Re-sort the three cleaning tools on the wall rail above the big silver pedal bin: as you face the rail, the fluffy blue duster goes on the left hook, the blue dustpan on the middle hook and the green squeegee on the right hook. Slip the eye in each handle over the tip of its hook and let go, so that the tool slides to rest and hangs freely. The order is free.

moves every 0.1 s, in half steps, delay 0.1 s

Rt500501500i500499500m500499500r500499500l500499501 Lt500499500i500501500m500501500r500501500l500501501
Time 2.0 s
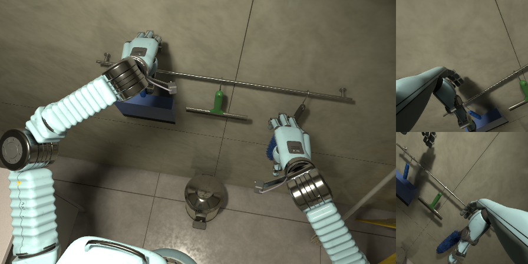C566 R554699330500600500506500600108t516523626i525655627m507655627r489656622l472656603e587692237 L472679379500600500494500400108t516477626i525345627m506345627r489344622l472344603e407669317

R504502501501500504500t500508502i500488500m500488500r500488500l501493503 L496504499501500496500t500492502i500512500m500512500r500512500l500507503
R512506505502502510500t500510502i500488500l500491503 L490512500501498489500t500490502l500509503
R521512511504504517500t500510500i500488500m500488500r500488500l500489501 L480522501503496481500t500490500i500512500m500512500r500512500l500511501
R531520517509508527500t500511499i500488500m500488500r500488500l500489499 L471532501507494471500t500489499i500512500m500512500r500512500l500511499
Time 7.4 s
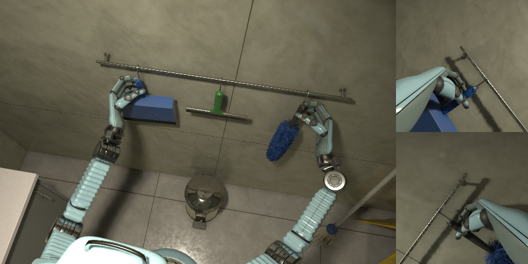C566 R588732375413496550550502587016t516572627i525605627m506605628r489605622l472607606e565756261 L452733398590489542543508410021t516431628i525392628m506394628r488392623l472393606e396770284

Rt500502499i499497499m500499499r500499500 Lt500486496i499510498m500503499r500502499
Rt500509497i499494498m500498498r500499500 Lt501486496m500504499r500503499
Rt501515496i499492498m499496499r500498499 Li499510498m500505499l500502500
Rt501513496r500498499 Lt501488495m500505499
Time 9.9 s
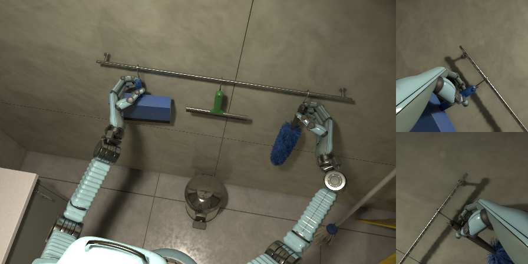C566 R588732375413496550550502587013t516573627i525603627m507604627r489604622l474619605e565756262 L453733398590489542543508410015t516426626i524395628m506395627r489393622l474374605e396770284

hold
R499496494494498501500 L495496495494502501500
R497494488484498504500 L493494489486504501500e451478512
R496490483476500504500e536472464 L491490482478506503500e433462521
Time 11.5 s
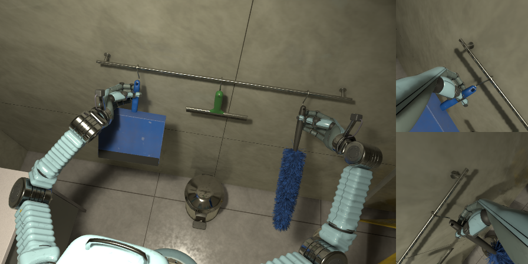C566 R586728368412521543544569558013t517574627i525604627m507604627r489604622l473622606e583722261 L452730390591529530541447426016t516426626i525394628m507394628r489392623l473374605e378738306

R498482492465500507500 L493482487463500507500l497503503
R499482494464500505500 L493480489463500507500l498503503
R499482496466500504500 L494480491465500507500l499500502
R497478497474498504500 L494478493465500507500l501498500
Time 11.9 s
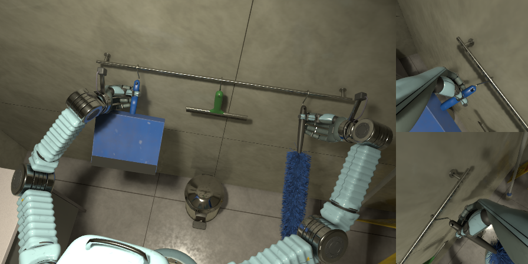C566 R587725366411528535540585533013t516574627i525604627m507604627r489604622l473622606e580710273 L451727388589541519544430445016t516426625i525394628m507393628r489391623l470377609e384726314

R497474495482498502500 L495476495465500507500
R496468493490500500500 L496474493470500505500e523438519
R491464488 L496470493478498503500l501497497e509438510
R471474474 L494464491l501498497e500444506
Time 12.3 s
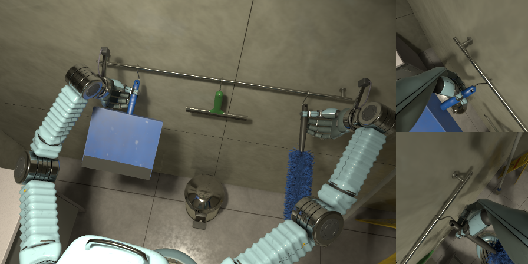C566 R586719365410530531538590523013t516574627i525603627m507604627r489604622l473622606e575700282 L451724388587548508547420462016t516426625i524394627m507393628r489391623l472375608e391714319

R448486464 L489458488l500499498e488452501
R423496472 L471472476498500500500l500501500e460464487
R406498488 L451484467r500507498e436470475
R395496501 L423492472e428480466
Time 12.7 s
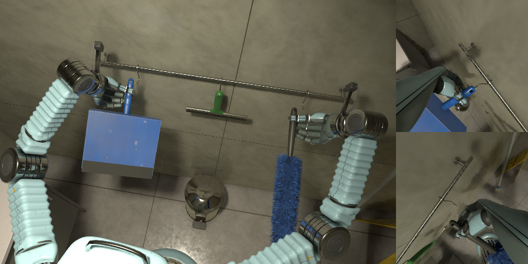C566 R573717360411531532539589523013t516574627i525603627m507604627r489604622l473622606e579705274 L447718384587549508548420464015t515426625i524395627m507393628r489389624l472374606e386705318

R390496513 L405498482e431494462
R391498517 L398500494e442496465
R393500516 L396502505
R393500516 L395500507
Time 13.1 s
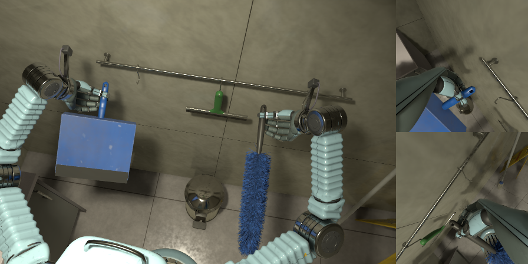C566 R550716363410531532539589523013t516574627i525603627m507604627r489604622l473622606e578710276 L426717381587548508548420464015t515426625i524395627m507393628r489389624l472374606e371703310

R393500516 L397500507
R393498516 L407502507
R395498518 L423502507
R397498515 L450500504
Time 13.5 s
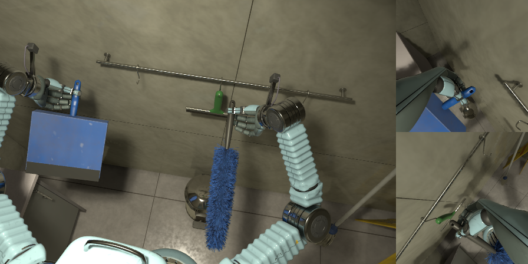C566 R526716367410531532539589523013t516574627i525603627m507604627r489604622l473622606e573712285 L405718383587548507547420464015t515426625i524395627m507392628r489389624l472374606e362703304

R397500515 L471498501
R397500515 L487498499
R395498516
R395498516
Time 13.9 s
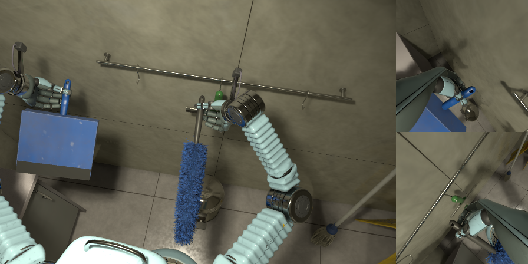C566 R503716370410531531539589523013t516574627i525603627m507604627r489604622l473622606e563713296 L399718384587548508548420464015t515426625i524395627m507393628r489389624l472374606e361702302

R397498515 L500500498496500501500
R397500517
R396500520 L501498498496500501500
R396500522
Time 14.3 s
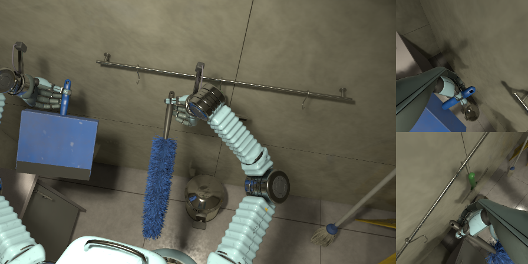C566 R479717375410531531539589523013t516574627i525603627m507604627r489604622l473622606e549711307 L399718384587549507548420465015t515426625i524395627m507393628r489389624l472374606e361702302

R401502523
R412502520e436484526
R428502518
R451502512
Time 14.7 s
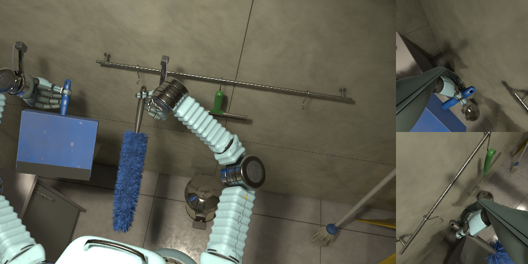C566 R458717380410531531539589523013t516574627i525603627m507604627r489604622l473622606e533708315 L399718384587549507548420465015t515426625i524395627m507393628r489389624l472374606e361702302

R473500507
R488500503
hold
hold
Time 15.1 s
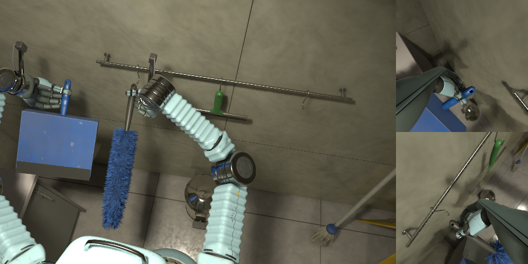C566 R452718381410531531539589523013t516574627i525603627m507604627r489604622l473622606e526707317 L399718384587549507548420465015t515426625i524395627m507393628r489389624l472374606e361702302

hold
hold
hold
R503498497 L501498498
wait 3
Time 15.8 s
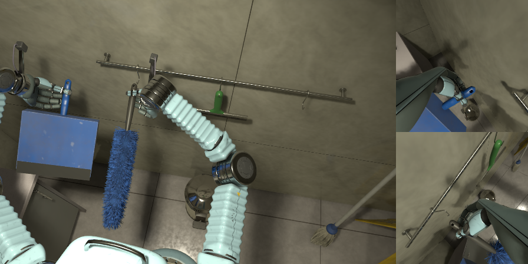C566 R453717381410531531539589523013t516574627i525603627m507604627r489604622l473622606e527707316 L399718384587549507548420465015t515426625i524395627m507393628r489389624l472374606e361702302

R502498510
R505500519
R507502527
R505502528
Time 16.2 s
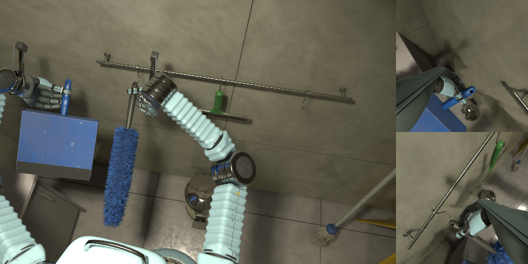C566 R453717383410531531539589523013t516574627i525603627m507604627r489604622l473622606e526706317 L399718384587549507548420465015t515426625i524395627m507393628r489389624l472374606e361702302

R500506518
R498512507
R499514502
R500512500
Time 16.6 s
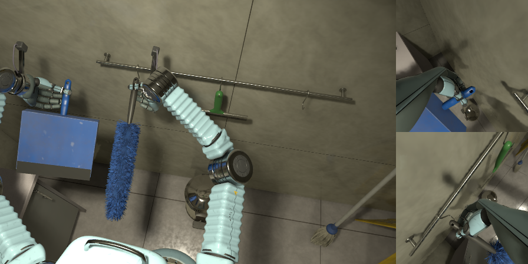C566 R453719388410531531539589523013t516574627i525603627m507604627r489604622l473622606e524706317 L399718384587549507548420465015t515426625i524395627m507393628r489389624l472374606e361702302

R500512500
R502510500
R502506500
hold
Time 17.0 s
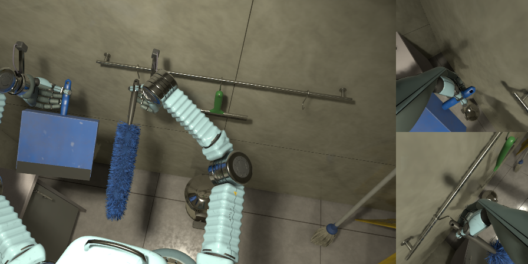C566 R453722388410531531539589523013t516574627i525603627m507604627r489604622l473622606e524708317 L399718384587549507548420465015t515426625i524395627m507393628r489389624l472374606e361702302

hold
hold
R500506500502500500500
R501514504506500499500
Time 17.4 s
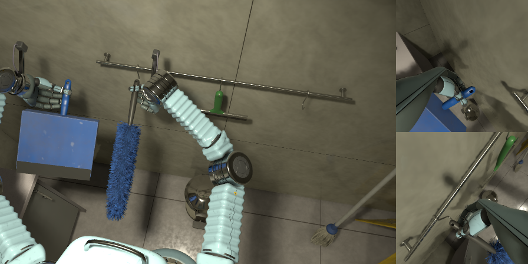C566 R453723388410531531539589523013t516574627i525603627m507604627r489604622l473622606e524708317 L399718384587549507548420465015t515426625i524395627m507393628r489389624l472374606e361702302

R503516505512500499500
R503514503520500497500
R502514501528500495500
R502514500532500494500
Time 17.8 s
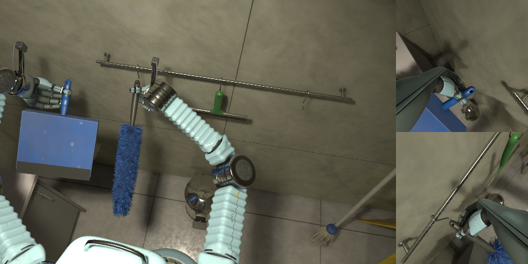C566 R453726390411529535540585534013t516574627i525603627m507604627r489604622l473622606e527712316 L399718383587549507548420465015t515426625i524395627m507393628r489389624l472374606e361702302

R502514501533500494500e530528486
R503514503533500494500e527528485
R503514503534500496500
R501512506534500496500e513546485
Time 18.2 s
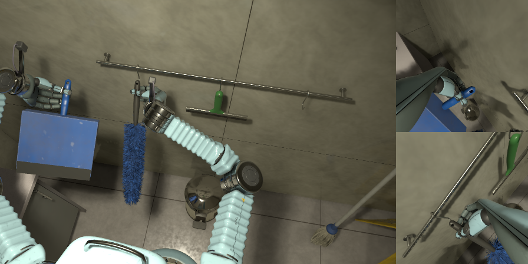C566 R454728391412522541544571555013t516573627i525603627m507604627r489605622l473622606e533719313 L399718383587549507548420465015t515426625i524395627m507393628r489389624l472374606e361702302

R501512506533500494500e504556483
R501510506533500494500e499562480
R502508508536502495500e494564477
R502508508536502495500e491566473
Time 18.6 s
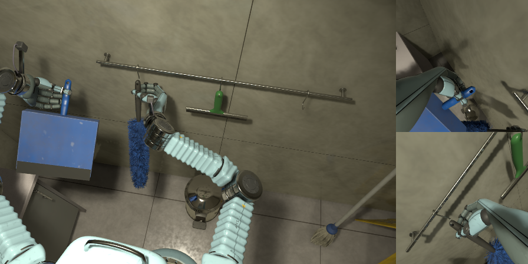C566 R454729393413515546547552572013t516573627i525603627m507604627r489604622l473622606e534730309 L399718383587549507548420465015t515426625i524395627m507393628r489389624l472374606e361702302

R502506508536500495500e488566470
R502506508534500496500e486562468
R501504506528500495500e487550474
R503502503520502497500
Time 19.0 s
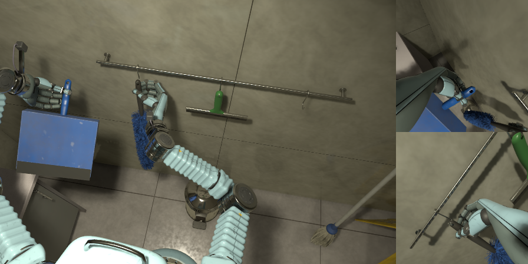C566 R454731395413506549548529583013t516574627i525603627m507604627r489604622l473622606e533744303 L399718384587549507548420465015t515426625i524395627m507393628r489389624l472374606e361702302

hold
R500500500
hold
hold
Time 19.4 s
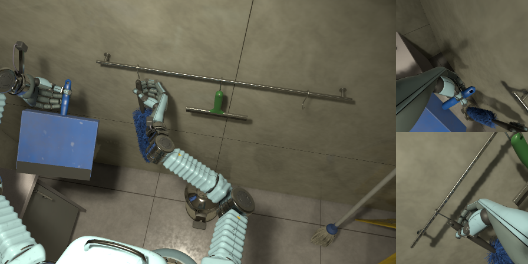C566 R454731395413504550549524584013t516574627i525603627m507604627r489604622l473622606e531748301 L399718384587549507548420465015t515426625i524395627m507393628r489389624l472374606e361702302

R500500500506500499500t501509497i499494499m500497500r500498500l500502500e494516491
R500502502512500499500t500503499i500498500m500499500r500499500l500501500e487528483
R503504505518500498500t500499500i500501500m500501500r500501500e482536476
R504502507522500497500t500496500i500503500m500503500r500503500l500502500e477542473
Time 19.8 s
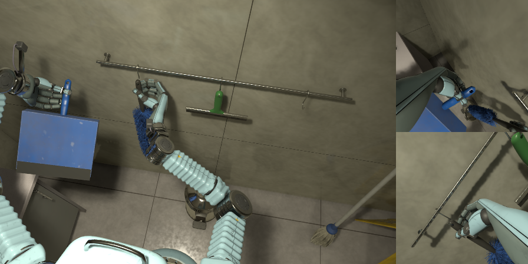C566 R454731396413501550549518585015t516573627i525603627m507604627r489605623l473623606e530751299 L399718384587549507548420465015t515426625i524395627m507393628r489389624l472374606e361702302

R503504505520500497500t500496502i500505500m500505500r500505500l500505500e477536475
R503502503514500499500t500485500i500515500m500514500r500514500l500514500
R509500496t501485501i500520500m500516501r500515501l500517500
R519500487502502500500t501490499m500515500r500514500l500509500
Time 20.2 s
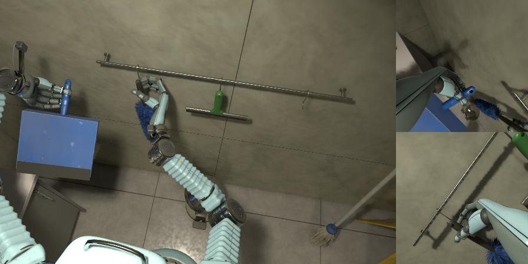C566 R454731397413497549549506587029t515565629i525610628m507611627r489611623l473630606e526758294 L399718384587549507548420465015t515426625i524395627m507393628r489389624l472374606e361702302

R532500480t501494499r500509499l500499500
R540500470i500502500r500505499
R539500449l500495500
R534500430l500494500
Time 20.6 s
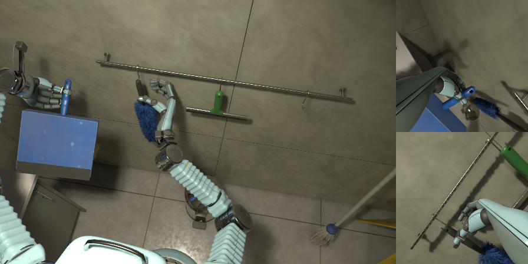C566 R462732391413497550550506587057t516552628i525626627m507625627r489626622l472636606e531760290 L399718384587549507548420465015t515426625i524395627m507393628r489389624l472374606e361702302

R531500418l500494500e545524448
R533500416e548520445
R550500426502500500500e555512439
R570500440504500501500e566502432
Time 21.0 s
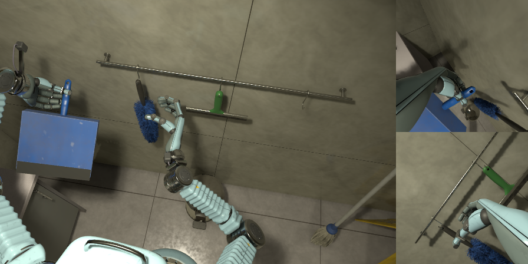C566 R470732374414497550550506586057t516552628i525626628m507626627r489626622l472630606e541765279 L399718384587549507548420465015t515426625i524395627m507393628r489389624l472374606e361702302

R586502458504500501500e573492430
R597502474504502499500
R600500481506502499500e555490424
R600500481506502500500
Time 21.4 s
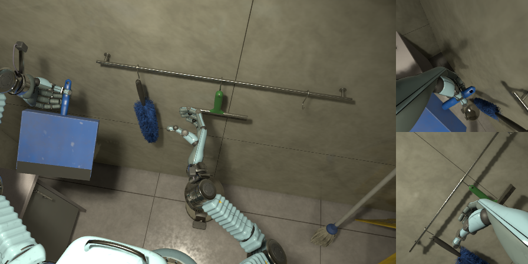C566 R486732366414496551551503586057t516552628i525626628m507626627r489626622l472630606e556763264 L399718384587549507548420465015t515426625i524395627m507393628r489389624l472374606e361702302

R600502481504502501500
R600502481504504499500e534486428
R600502488506504499500
R596502497
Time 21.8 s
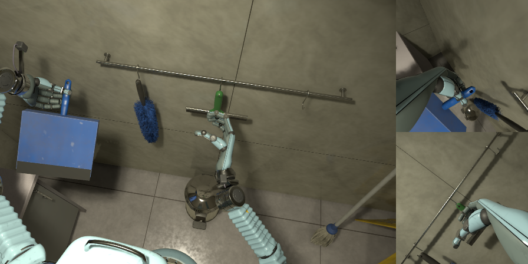C566 R509732363415495552552500585057t516552628i525626628m507626627r489626622l472630606e566760247 L399718383587549507548420465015t515426625i524395627m507393628r489389624l472374606e361702302

R581502519504502501500
R564504542
R545506557
R529504557
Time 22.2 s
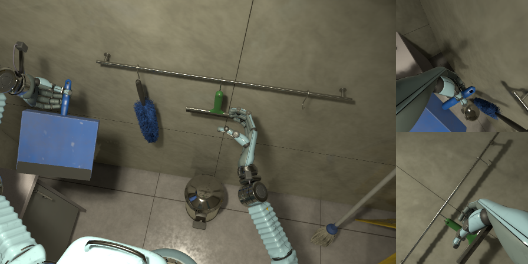C566 R528733368415493553553497585057t516552628i525626628m507626627r489626622l472630606e570755243 L400718383587549507548420465015t515426625i524395627m507393628r489389624l472374606e361702302

R517502543
R509502527
R503502512
hold
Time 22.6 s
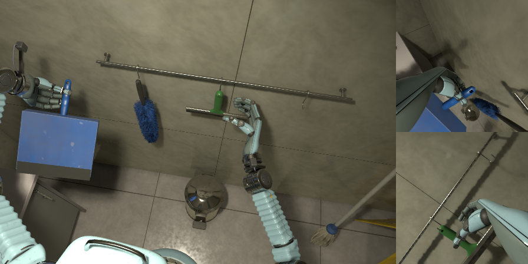C566 R531734377415493553553497585057t516552628i525626628m507626627r489626622l472630606e571754250 L399718384587549507548420465015t515426625i524395627m507393628r489389624l472374606e361702302

L500498498
R500498498500502500500
hold
hold
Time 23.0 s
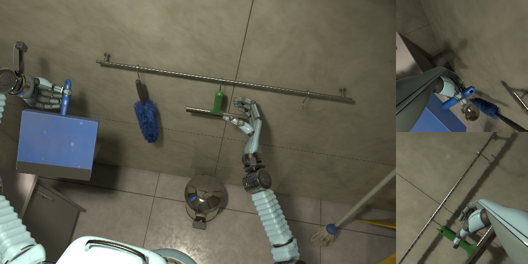C566 R531734377416493553554497584057t516552628i525626628m507626627r489626622l472630606e570754251 L399718383587549507548420465015t515426625i524395627m507393628r489389624l472374606e361702302

R495500505t500505500i500495500m499495500r500495500l500495500
R490500511
R481498521500500498500i500495500m500495500r500495500l500495500e494496526
R470498530t500504500i500495500m500495500r500495500l500495500e489498538
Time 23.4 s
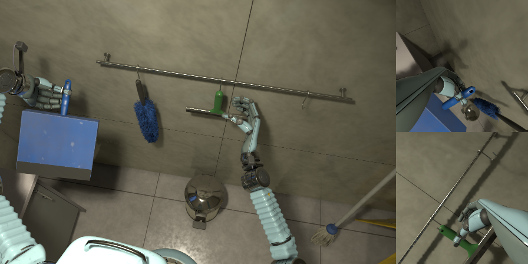C566 R530734379416493554554497584049t516556628i525622627m506621627r489622622l472625606e569755252 L399718383587549507548420465015t515426625i524395627m507393628r489389624l472374606e361702302

R467498533t500504499i500495500m500495500r500495500l500495500
R468498529i500495500m500495500r500495500l500495500
R476496518t500504499i500495500m500495500r500495500l500495500
R484498510t500505499i500495500m500495500r500495500l500495500
